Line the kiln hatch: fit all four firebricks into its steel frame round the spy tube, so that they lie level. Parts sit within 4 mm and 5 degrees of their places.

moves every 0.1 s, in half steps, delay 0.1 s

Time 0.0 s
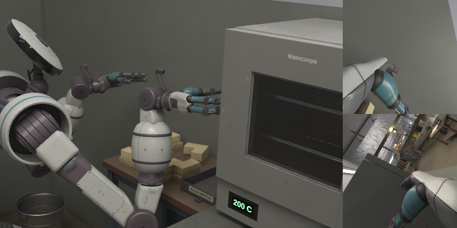C518 R540607623599487499499504400119t521486652i530630654m506630655e478726626 L462633776590487458457495410119t521513652i530370654m506370654e346740781

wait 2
R500496500e496500520 L500502500
R500492500e490500539
R500488500e486498551
R497486500e484494547 Le488494490
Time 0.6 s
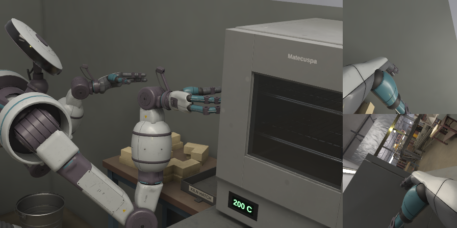C518 R540606623599487499499504400119t521486652i530630654m506630655e477726630 L462634776590487458457495410119t521513652i530370654m506370654e345740781

R498484499e485490542 Le483492489
R500480500e485484540 Le480490486
R500476500e485480540 Le477488483
R500472500e485476540 L500502500e476486479
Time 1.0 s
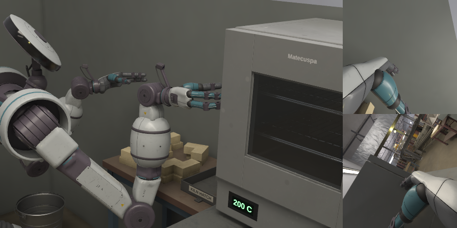C518 R540602623599487499499504400119t521486652i530630654m506630655e475724638 L462633776590487458457495410119t521513652i530370654m506370654e342738778

R498470499e485472540 Le474484478
R500468500e485468537 L500502500e471482475
R499466502e483466538 Le468480476
R500464500e483462535 Le467478474
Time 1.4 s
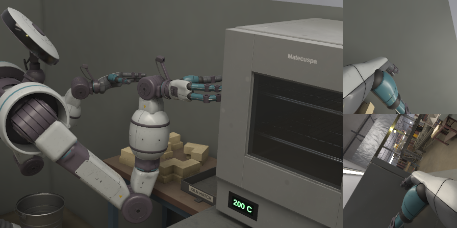C518 R540596623599487499499504400119t521486652i530630654m506630655e472718646 L462634776590487458457495410119t521513652i530370654m506370654e337735774

R500460500e485460537 Le467476474
R500458500e484456534 Le468474473
R500456500e486454535 L500502500e465472473
R500456500e486452535 Le465470473
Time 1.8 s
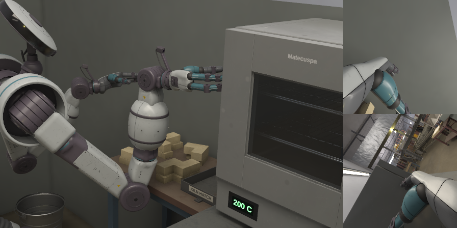C518 R540588623599487499499504400119t521486652i530630654m506630655e469710654 L462634776590487458457495410119t521513652i530370654m506370654e331730769

R500454500e486450535 Le467470474
R500452500e487448534 Le469468474
R500450500e487446534 Le469466474
R500450500e487444534 L500502500e468464476
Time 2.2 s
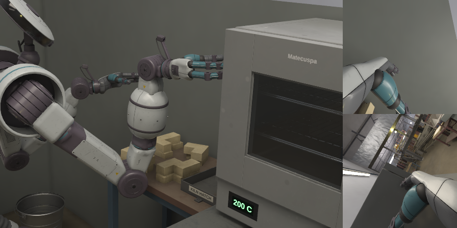C518 R540578622599487499499504400119t521486652i530630654m506630655e466700661 L462634776590487458457495410119t521513652i530370654m506370654e324724764

R497448500501500498500e487444534 Le468464476
R498450499e485446530 Le470462477
R500452500e484446525 Le470460477
R500456500e481448523 Le470458480
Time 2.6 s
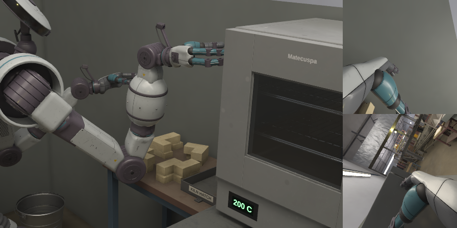C518 R540568622599486499499504400119t521486652i530630654m506630655e464688667 L462634776590487458457495410119t521513652i530370654m506370654e318717759

R500456500e479448524 Le470458480
R498454499e479446524 L500502500e471456481
R498454499e478446523 Le471454481
R500456500e475446521 Le473452482
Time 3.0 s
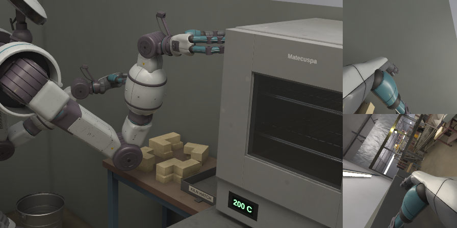C518 R539558622599486499499504400119t521486652i530630654m506630655e460677672 L462634776590487458457495410119t521513652i530370654m506370654e312708755

R500456500e472444521 Le475452484
R500456500e471442522 Le475450484
R498458499e468444520 Le475448486
R500462500e465446517 L500500500e476448488
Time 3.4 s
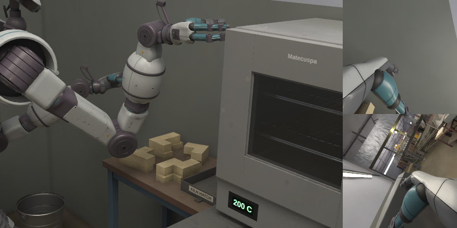C518 R539549622599486499499504400119t521486652i530630654m506630655e455666676 L462634776590487458457495410119t521513652i530370654m506370654e306699751

R500462500e461446515 Le478448489
R499466502e459448515 Le479450490
R500470500e464452514 L500500500e482456493
R500474500e469458515 L500500500e487464494
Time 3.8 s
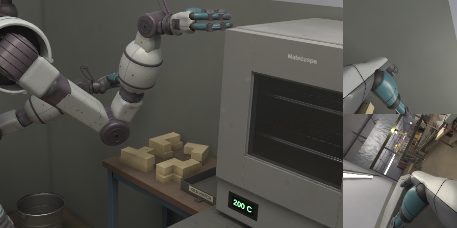C518 R539542622599486499499504400119t521486652i530630654m506630655e448655679 L462634776590487458457495410119t521513652i530370654m506370654e302688749

R502476501e474460515 Le490472497
R502478501e476462516 L500496500e494474498
R502484501e479468516 L500496500e494480498
R500486500e481472516 Le496484499
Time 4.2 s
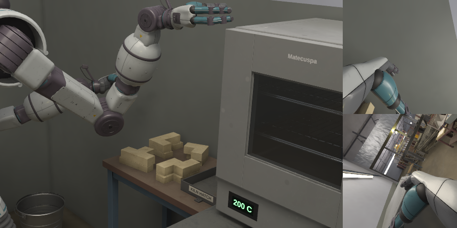C518 R540538622599486499499504400119t521486652i530630654m506630655e442647682 L462634776590487458457495410119t521513652i530370654m506370654e300682748

R502490501e484476516
R502492501e486478517 L500494500
R502498501499500502500e488484514 L500496500
Re492490512
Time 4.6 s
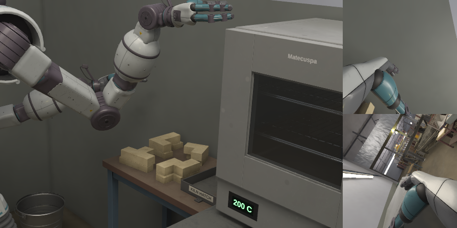C518 R540536623599486499499504400119t521486652i530630654m506630655e438642685 L462634776590487458457495410119t521513652i530370654m506370654e299679747

R500500500
hold
hold
hold
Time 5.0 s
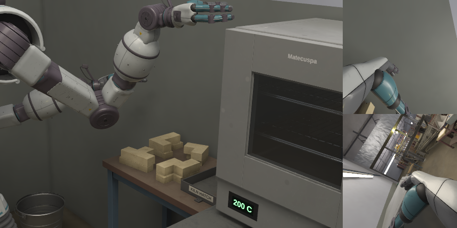C518 R540537623599487499499504400119t521486652i530630654m506630655e437641687 L462634776590487458457495410119t521513652i530370654m506370654e299679747

R486502491497506497500e504522474 L490500505505506507500t500499500i500501500m500501500
R473506480494512495500e504550443 L481502507508514515500t500496501i500504501m500504500
R458514469491516492500e502574410 L470502514515520523500t500493501i500507501m500508500e439414631
R450514463489518488500e502580389 L466504513516526527500t500491501i500509501m500510500e436394640
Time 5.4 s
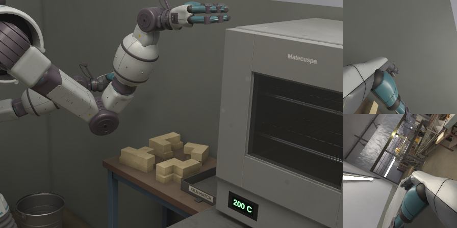C518 R537538620599485494494501400119t521486652i530630654m506630655e437646681 L460635777588494453452495412117t522511653i530374654m506373654e294674755

R447518458486522488500e499584371 L461506515522528529500t500490500i500510500m500511500e440374643
R444520455485524490500e500578358 L460506513524530531500t500490500i500510500m500510500e447362636
R441520452485524490500e497572340 L459506515527532530500t500489500i500510500m500510500e456358623
R436524449482526490500e493566313 L453510515531536534500t500494500i500502500m500502500e469368602
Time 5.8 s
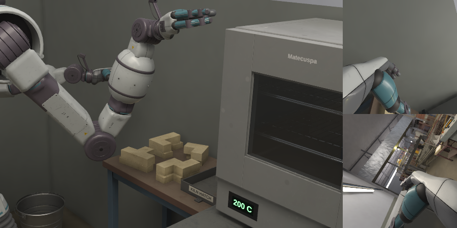C518 R525541611595476481478493403119t521486652i530630654m506630655e437662657 L452637779576519438438496422091t522498653i530387655m506386654e283652781

R428524442479530490500e487554292 L449508517537540534500t500499500m500501500e479374587
R427526438477532491500e469544319 L447508513540542534500t500498500i500501500m500503500e489386572
R427528438478532492500e450538371 L447510513542542531500i500503500
R427528441478530492500e430538425 L447514513545542527500i500503500
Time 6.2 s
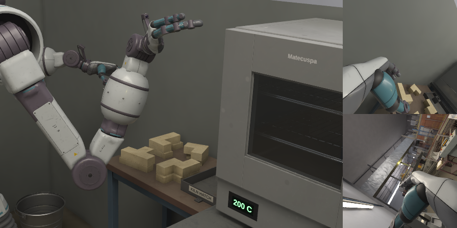C518 R511546599588466466458482411119t521486652i530630654m506630655e434673620 L441641781551550430420497440083t522493653i530390655m506391654e278628799

R426526442477530493500 L449512514545542525500t500494500i500502500m500502500
R426526442475532495500 L448512511547542522500t500484500i500508500m500505500
R428526439477532496500 L449512507547540519500t500501500i500501500m500501500
R431526439480532496500 L451512506547538516500m500499500
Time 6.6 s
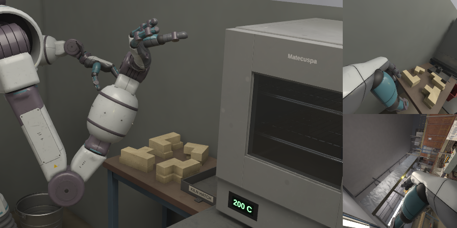C518 R496551587578456455440470426119t521486652i530630654m506630655e419680604 L429645784522577440407498463067t522483653i530396655m506395655e278615805

R434526442481530497500 L454514505544536513500
R440522450480526499500 L458514506540534508500t500503500
R447518458482524500500 L462514505535530506500
R456516463486520501500 L466510503530524505500
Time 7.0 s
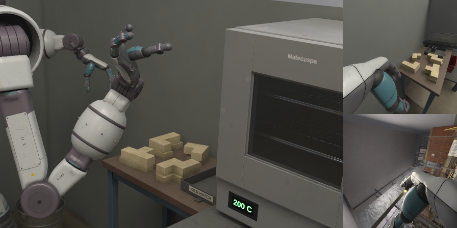C518 R483556576568448448428461443119t521486652i530630654m506630655e403683588 L419649786504592462401499486078t522491653i530393655m506393654e277608808

R463514466490518499500 L472506502526520501500
R471512473492514501500 L479506500520516501500
R479508482494510500500 L483506501514512502500
R489504491
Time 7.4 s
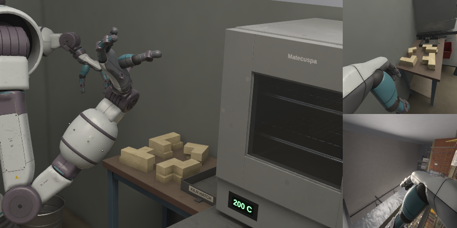C518 R475558569563445445422457454119t521486652i530630654m506630655e392683580 L413650787499597478400499499078t522491653i530393655m506393654e274604808

Re499498492
L502502501500500500500
hold
hold
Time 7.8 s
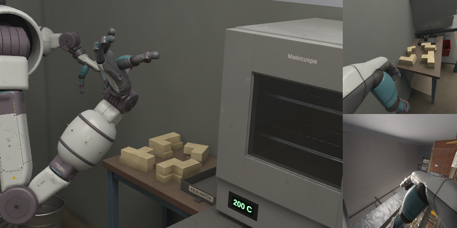C518 R475559569562445445422457455119t521486652i530630654m506630655e390683578 L413651787499598480400499500078t522491653i530393655m506393654e274603808

B502498499
B505493496
B509486491
B513480487
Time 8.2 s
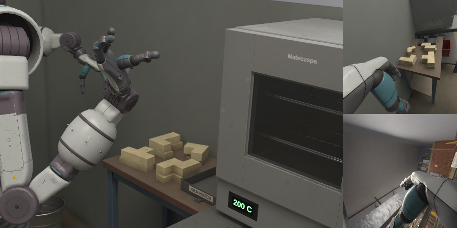C518 R475558568562444444421457456119t521486652i530630654m506630655e391683577 L415651786499598479400499501078t521491653i530393655m506393654e276603808

B517474484
B520470481
B523466478
B524463476
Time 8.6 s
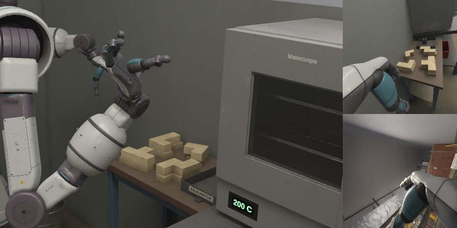C518 R483559556559445441419457459119t521486652i530630654m506630655e398683571 L433651777498598480400499506078t522491653i530393655m506393654e293603806

B526461476
B526461476
B525462476
B524463476
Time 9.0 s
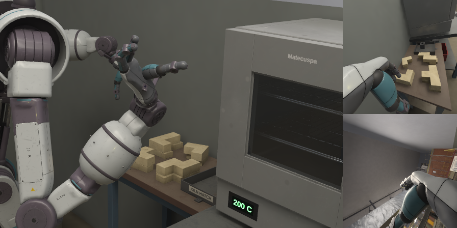C518 R494559539555445437417457465119t521486652i530630654m506630655e409683560 L459651763496598480401499512078t522491653i530393655m506393654e320603802

B522466478
L497498500 B520470481
B517475484
B514480487
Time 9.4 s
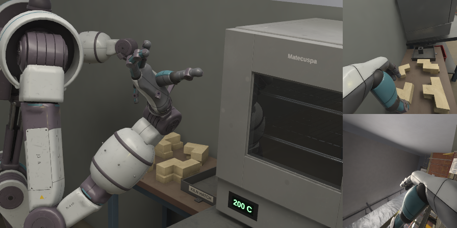C518 R501559523551445434415457470119t521486652i530630654m506630655e418683549 L479651750495598480402498518078t522491653i530393655m506393654e344603796

B510486491
B505492495
hold
hold
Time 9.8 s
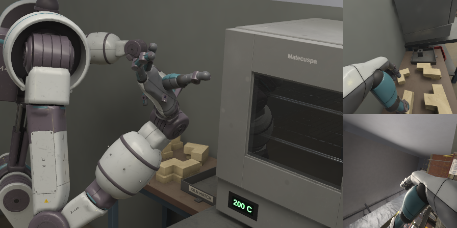C518 R504559517550445433414457472119t521486652i530630654m506630655e423683544 L488651744494598480402498521078t522491653i530393655m506393654e355603793

hold
hold
hold
hold
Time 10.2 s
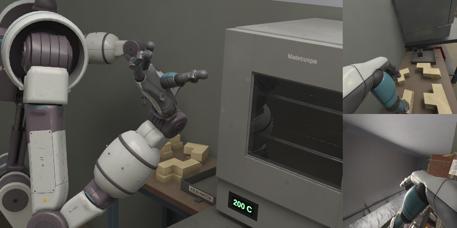C518 R503558518550445433414457472119t521486652i530630654m506630655e422683544 L487651745495598480402499520078t522491653i530393655m506393654e355603793

hold
hold
hold
hold
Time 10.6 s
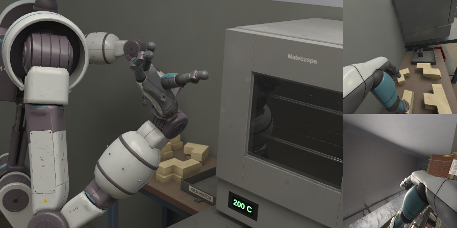C518 R503559518549445433414457472119t521486652i530630654m506630655e422683544 L487651744495598480402499521078t522491653i530393655m506393654e355603793

L503512505507506498500
L508528512514512496500
L512546520524520494500
L515560526532526490500
